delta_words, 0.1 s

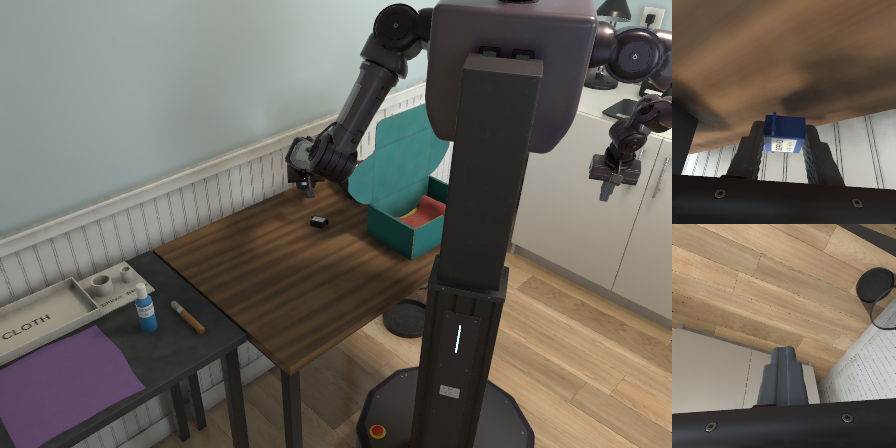R 707 788 1329, 9 96 28, -95 0 31, 0. L -91 914 1605, -5 78 62, -100 0 -8, 33. Base. Camera 1720, 0 55 83, 100 0 0

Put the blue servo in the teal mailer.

R near 1 open 1 L up 35 tipaway 0 close 33 B500500500
